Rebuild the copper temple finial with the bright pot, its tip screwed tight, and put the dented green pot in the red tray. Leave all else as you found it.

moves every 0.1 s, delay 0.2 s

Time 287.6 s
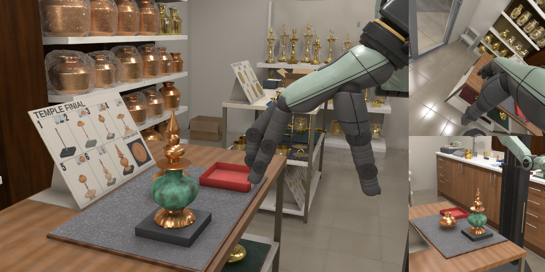C515 R533543362500600500405500532115t519487648i527625649m505626650r484626645e591517431

hold
R500497500
R500492500e500492500
R500484500e500484500
R500478501e500479500
R500474501e500477499
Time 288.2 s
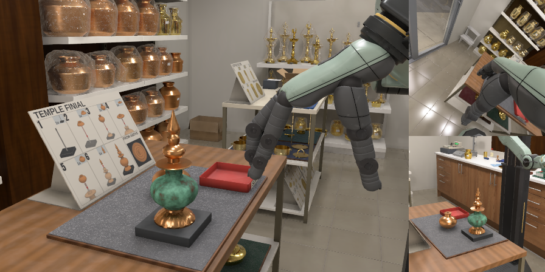C515 R533539362500600500405500532115t519487648i527625649m505626650r484626645e591513431

R500475500e500478499
R500480500e500481500
R500483500e500482501
R500481500e500481500
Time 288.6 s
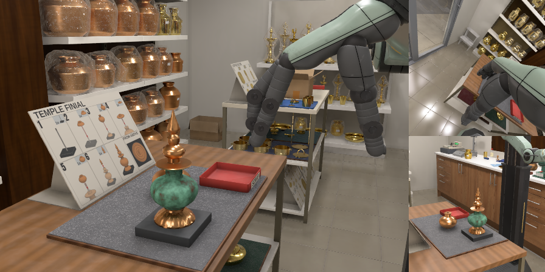C515 R533529362500600500405500532115t519487648i527625649m505626650r484626645e591503431

R500480501e500481500
R500481501e500481500
R500482500e500481501
R500485500e501482501
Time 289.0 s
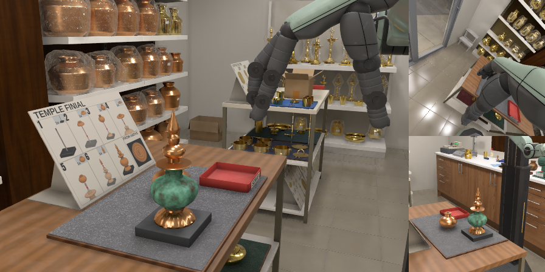C515 R533520362500600500405500532115t519487648i527625649m505626650r484626645e591495431

R501492500e501489502
hold
hold
hold
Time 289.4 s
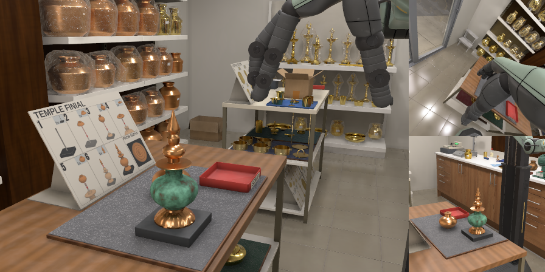C515 R533516362500600500405500532115t519487648i527625649m505626650r484626645e591490431

hold
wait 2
Ri501500500m501500500r500485501
Ri502500500m502500500r500454492
Ri503500500m502500500r502429461
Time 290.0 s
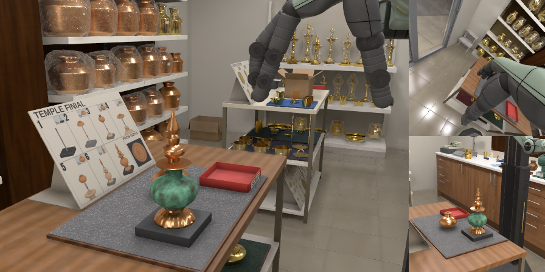C515 R533516362500600500405500532115t519487648i528625649m505626650r484622646e591490431

Rm502500500r503442442
Rr503473450
hold
Rr500499492
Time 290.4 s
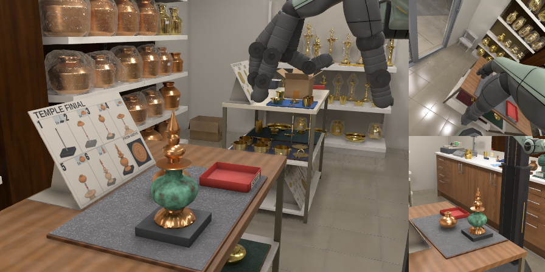C515 R533516362500600500405500532115t519487647i530625649m508626650r486548591e591490431

R499500501t500501500i500498501m500499500r500501495
R496501508500501500500t500504501i500493501m500496500r500501496
R490502519500502500500t500507501i500490501m500492500
R484504532500503500500t500509501i500490500m500490500
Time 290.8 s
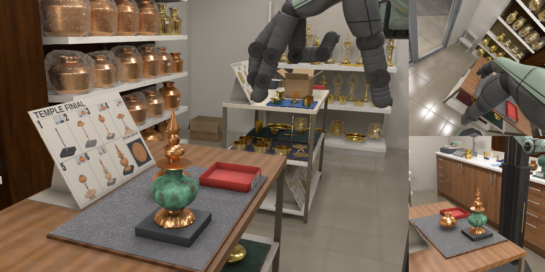C515 R532516363500600500405500533115t520489648i530622650m508624650r487548581e590491432

R479506541500504500500t500510500i500491499m500490500
R477507546500505500500t500510500i500490500m500490500
R476507546500506500500t500511500i500490500m500490500
R476507545501505500500t500511500i500489500m500489500
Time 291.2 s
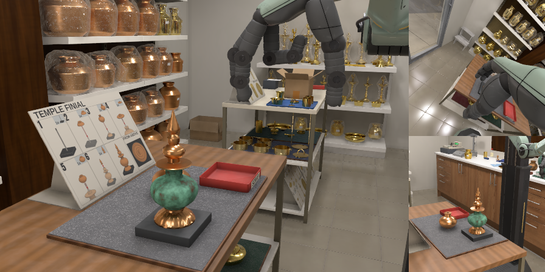C515 R523519380500600499408500538090t520501649i530608650m508611650r487549580e587500442

R476508544501505500500t500511500i500489500m500489500
R483506531t500511500i500489500m500489500
R493502513t500510500i500495500m500489500
Rt500508500i500496500m500495500
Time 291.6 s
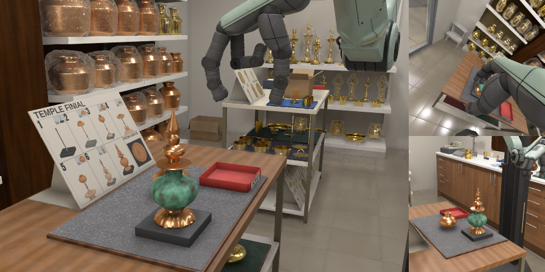C515 R514522398500600499410500544062t520515649i530594650m508597650r487549580e583507451

Rt500502500m500496500
Rt500498500i500499500m500499500
Rt500505499i500496499m500496499r500500499
Rt500502500i501499500m500499500r500499500
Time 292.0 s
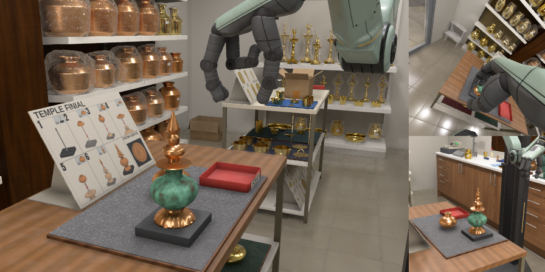C515 R514522398500600500410500544051t520520649i530590650m508591650r487549580e583507452

Rt500504500i500498500m500498500r500500499
R499500503t500499500i500502500m500501500r500500501
R495501512i500501500
R489503523500501500500
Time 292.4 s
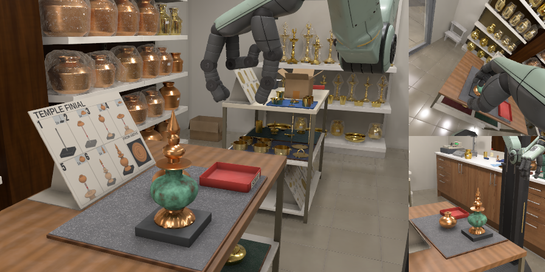C515 R513522398500600500410500544046t520524649i530588650m508589650r487548579e583508452

R483505534
R480505540500501500500r500500499
R479505543500502500500
R479505543
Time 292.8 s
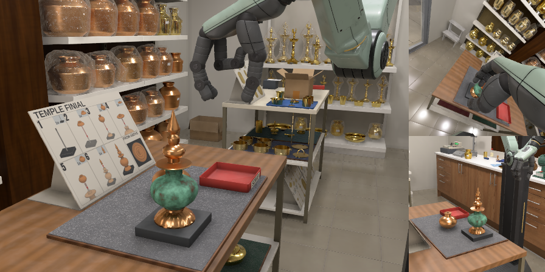C515 R507524412500600500411500545048t520522648i531590650m508590649r487548580e580512460

R479506543501503500500
R479506543501505501500
R479505543500505501500
R479506543500506500500
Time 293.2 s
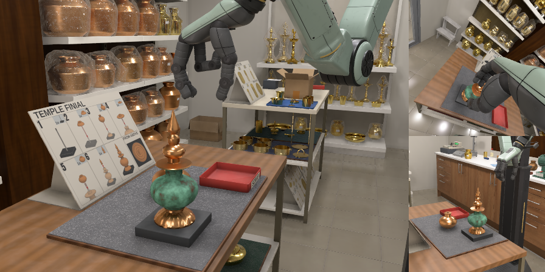C515 R497526431500600500413500549048t520522648i531590650m508590649r487548579e577517470

R479506543500507500500
R479505542501508500500
R479505541501509500500
R481505538500508500500
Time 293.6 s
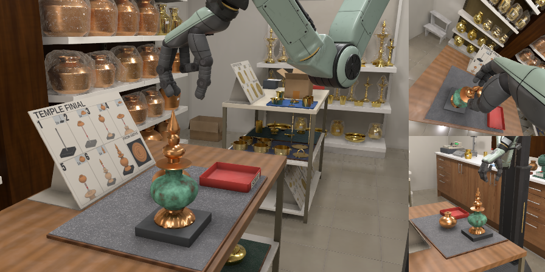C515 R488529450500600499419500558048t520522648i531590650m508590649r487548579e574518478

R486504529500506501500
R491502520501504501500
R496501509
hold
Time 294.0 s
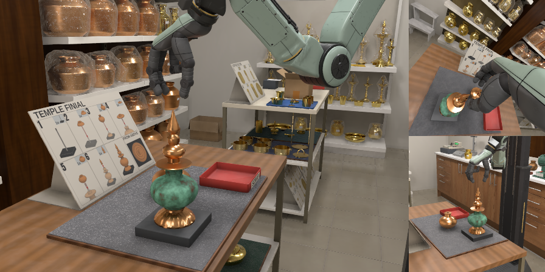C515 R481530464500600499425500566048t520522648i531590650m508590649r487548579e571519483

hold
hold
R503511498
R505522495
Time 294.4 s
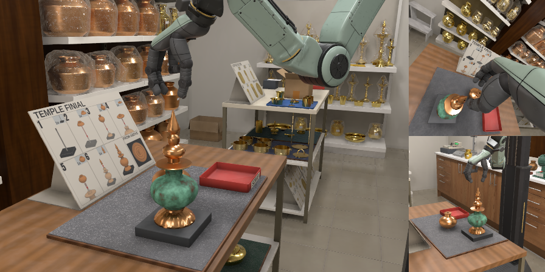C515 R481531464499600500425500566048t520522648i531590650m508590649r487548579e571519483

R505531495
R503536496
R502539498
R501536500
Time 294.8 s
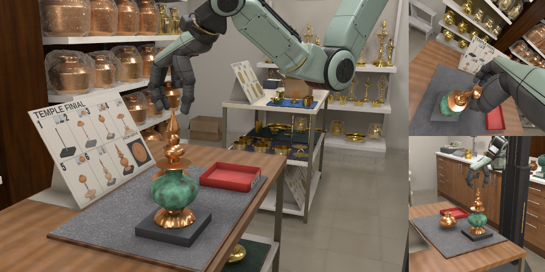C515 R483543462500600500425500566048t520522648i531590650m508590649r487548579e576522485

R500527500
R500517500499503500500
R500508500499516500500
R500502500500529500500
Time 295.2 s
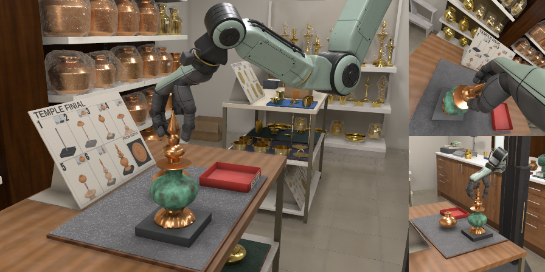C515 R483556462500600500426500567048t520522648i531590650m508590649r487548579e579524487

R499500499501535500500
R499499499500534500500
R500498500500521500500
hold
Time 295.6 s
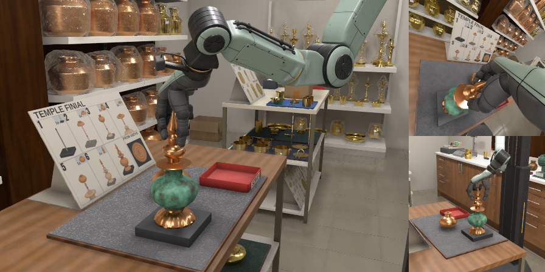C515 R483557461499600500466500594048t520522648i531590650m508590649r487548579e569516480

hold
hold
hold
Rt500503500i500497500m500497500
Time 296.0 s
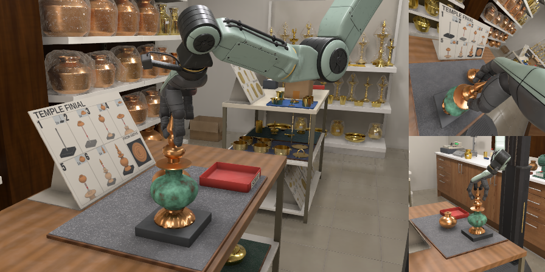C515 R483556462499600500471500596048t520522648i531590650m508590649r487548579e568515479

Rt500505500i500495500m500496500
Ri500495500m500496500
Rt500504500i500495500m500496500
Rt500503500i500495500m500496500
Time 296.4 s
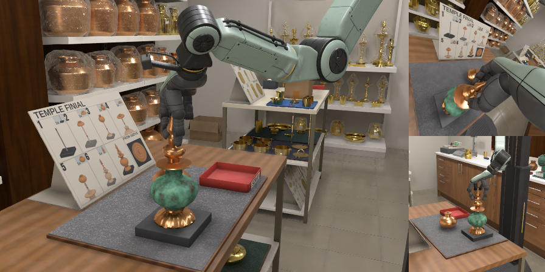C515 R483556462499600500471500596040t520526648i531585650m508586649r487548579e568515479

Rt500503500i500495500m500496500
Rt500503500i500495500m500496500
Rt499503500i500495500m500496500
Rt499504500i500499500m500496500
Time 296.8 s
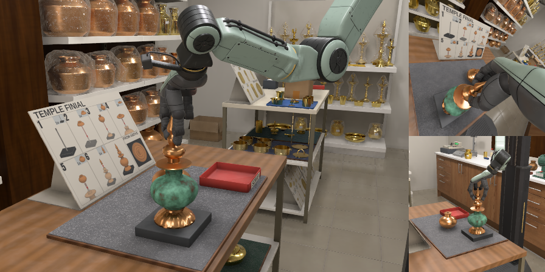C515 R483556462499600500471500596031t520530648i531579650m508581649r487548579e568515479

Rt500504500m500496500
Rt500504500m500496500
Rt500504500m500496500
Rt500504500m500501500
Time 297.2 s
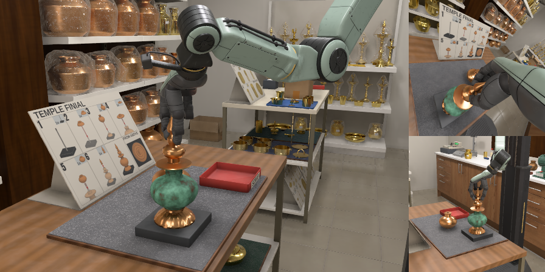C515 R483556462499600500471500596024t520535648i531579650m508576650r487548579e568515479

Rt500500499i500498500m501500500
Rt501507498i499495499m500496499r500500499
Rt501514496i499491498m500492497r500500496
R500500500500491500500t501513497i499492498
R500500500500474500500r500500496
R500500500500463500500t501513497i499492498m500493498r500500497
